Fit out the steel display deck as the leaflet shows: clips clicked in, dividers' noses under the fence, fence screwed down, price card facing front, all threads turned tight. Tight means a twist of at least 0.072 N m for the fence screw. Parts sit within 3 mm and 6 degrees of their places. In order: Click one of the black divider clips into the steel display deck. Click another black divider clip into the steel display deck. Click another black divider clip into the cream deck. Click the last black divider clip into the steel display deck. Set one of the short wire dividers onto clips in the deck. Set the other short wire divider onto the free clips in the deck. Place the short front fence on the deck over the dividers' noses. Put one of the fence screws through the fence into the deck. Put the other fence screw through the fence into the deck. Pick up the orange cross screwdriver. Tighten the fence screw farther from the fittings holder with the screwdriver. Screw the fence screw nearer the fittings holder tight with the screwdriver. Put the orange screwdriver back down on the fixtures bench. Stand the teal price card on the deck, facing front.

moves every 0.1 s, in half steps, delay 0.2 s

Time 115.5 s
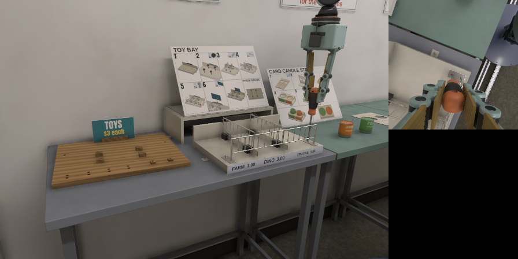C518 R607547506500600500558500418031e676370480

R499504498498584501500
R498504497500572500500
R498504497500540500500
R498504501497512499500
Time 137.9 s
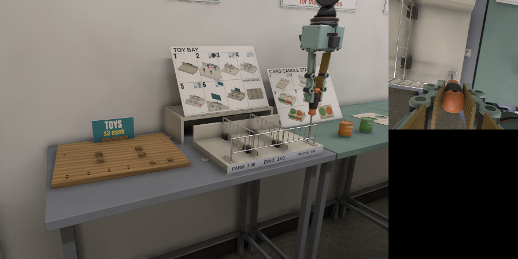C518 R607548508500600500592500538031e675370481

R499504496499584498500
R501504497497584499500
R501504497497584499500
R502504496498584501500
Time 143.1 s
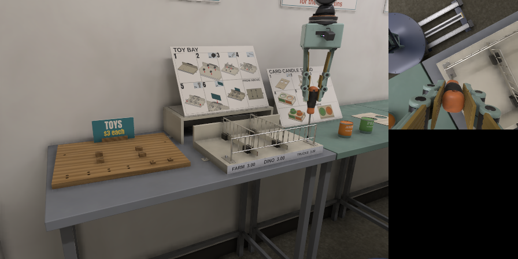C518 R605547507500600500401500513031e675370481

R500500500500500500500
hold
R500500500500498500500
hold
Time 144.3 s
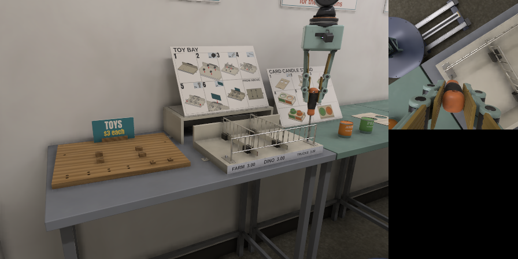C518 R606548507500600500408500538031e674370481

R501504502500584500500
R501504502500584500500
R503504501500584500500
R502504506497584499500
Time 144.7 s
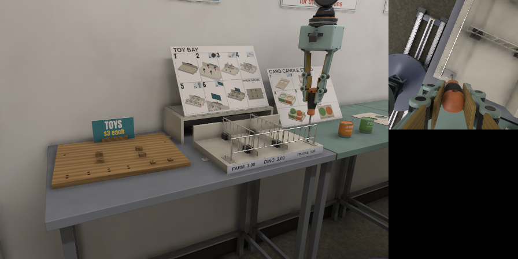C518 R606548507500600500440500580031e674370481

R503504505497584499500
R504504499500584500500
R504504499500584500500
R503504501499582498500
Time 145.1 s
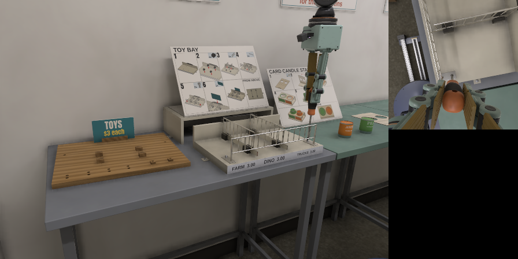C518 R606548508500600499504501600031e675370481

R501504504496582498500
R502504499499584498500
R505504497500584500500
R505504497500584500500
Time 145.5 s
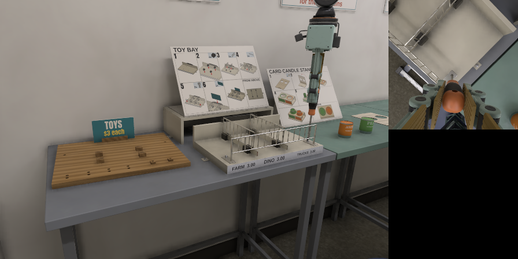C518 R607548508500600500560500580031e675370482

R504504499497584499500
R503504498497584499500
R501504497499584498500
R502504496499584498500
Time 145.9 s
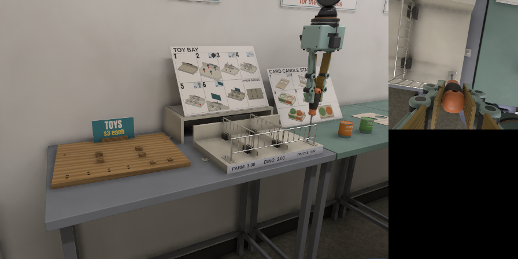C518 R607548508499600500592500539031e675370481

R502504499497584499500
R502504496498584501500
R500504493500584500500
R502504492500582500500
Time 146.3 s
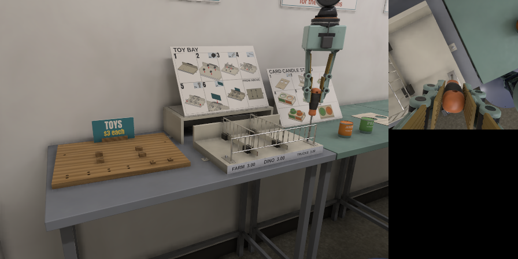C518 R608548508500600500596500471031e676370481

R498504497497582499500
R500504500496584501500
R498504497497584499500
R501504497498584501500
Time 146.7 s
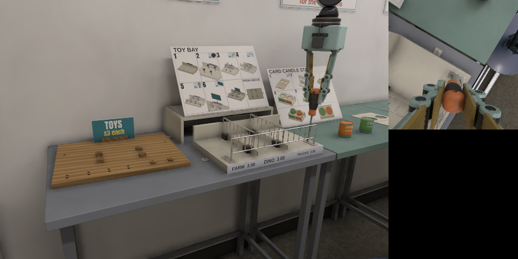C518 R608548507500600501569501427031e675370480

R499504496498584501500
R498502497498584501500
R499502498498566501500
R499502498498534501500
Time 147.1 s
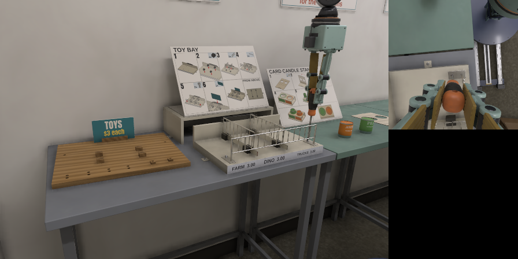C518 R607548506500600500507500400031e675370480

hold
hold
hold
R500496500
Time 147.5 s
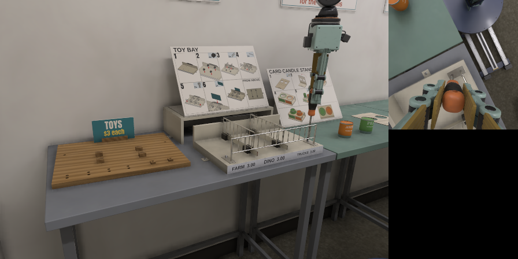C518 R607548506500600500484500401031e675370480

R499490503497494499500
R501490502498466501500
R501494502500434500500
R500498500502418499500
R499500503502416499500
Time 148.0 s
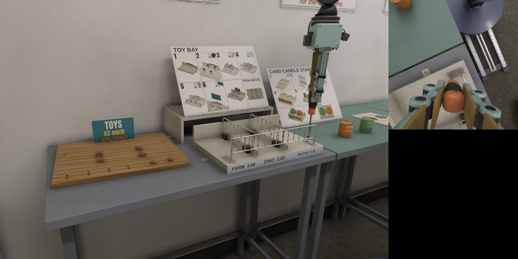C518 R607547506500600499494499400031e676370480

R502500503500416500500
R503500505498416501500
R501500502500418500500
R499500503500416500500
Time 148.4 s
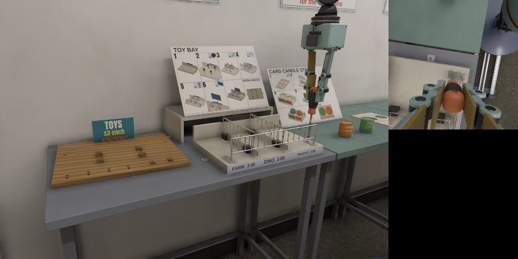C518 R608547507500600500558500419031e677370481

R498500501502416499500
R499498506500416500500
R498500504500416500500
R499500503500416500500
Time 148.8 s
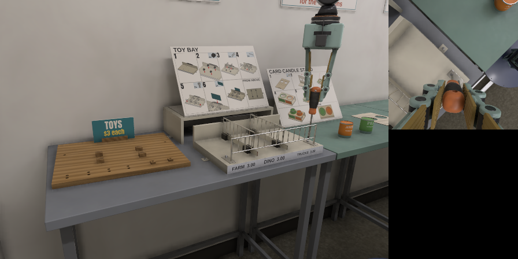C518 R608547507500600500592500460031e676370481

R498500501500416500500
R498498504500416500500
R497500502500416500500
R498500501500416500500
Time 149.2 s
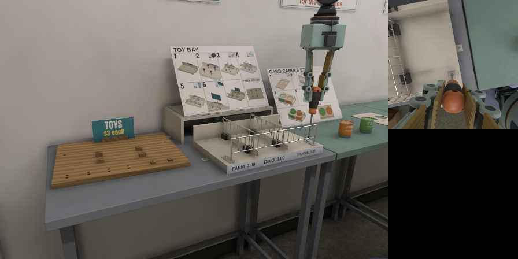C518 R607547508500600500598500520031e676370481

R498500501500416500500
R498500501500416500500
R496500501500416500500
R497500499500416500500
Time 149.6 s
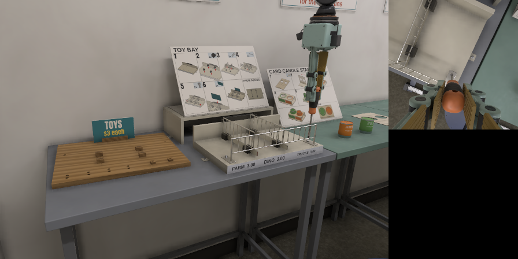C518 R607547508500600500563500578031e675370481

R497500499500422500500
R497500499500452500500
R499498498500482500500
hold
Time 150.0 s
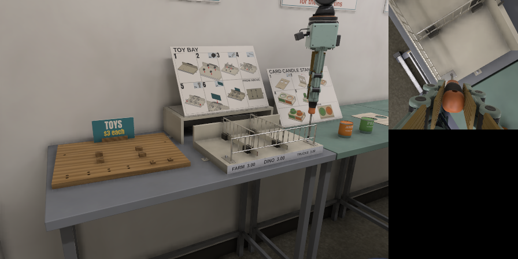C518 R606547508500600500516500599031e675370481

hold
R502500503498500501500
R500500500500498500500
R499504498
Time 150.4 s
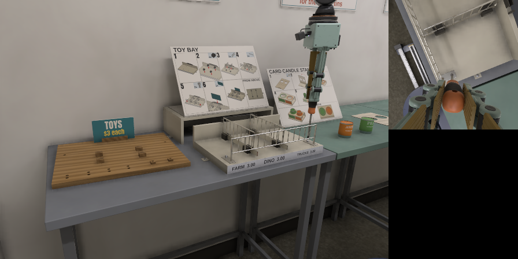C518 R606547508500600500507500600031e675370481

R499512498
R501514502500518500500
R504508502498548501500
R503504501500570500500
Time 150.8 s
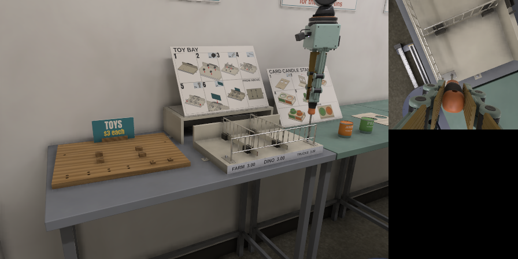C518 R606548508500600500507500600031e674371482

R504504499500578500500
R504504499500580500500
R504504499500580500500
R502504499499580498500
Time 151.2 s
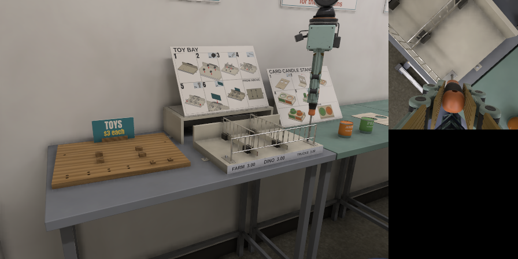C518 R607548508500600500548500588031e674370482

R502504499499580498500
R502504496500580500500
R502504496500580500500
R499504496499580498500
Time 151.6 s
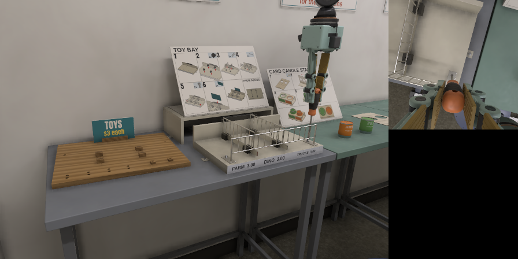C518 R607548508500600500591500541031e675370481

R502504499497580499500
R502504496498580501500
R502504496498582501500
R499504498497564499500
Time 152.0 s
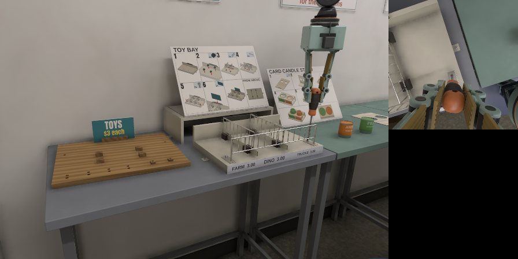C518 R608548507500600501599500486031e675370481

R499504498497534499500
R500504500
hold
hold
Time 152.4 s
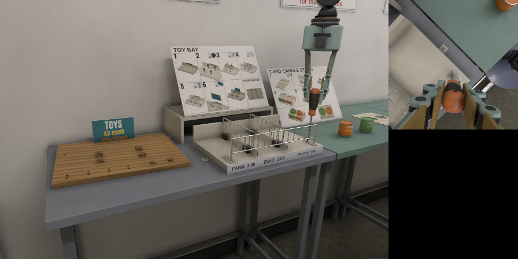C518 R608548507500600500588500453031e675370481

R500476500
R500446500
R500408500
R500390500
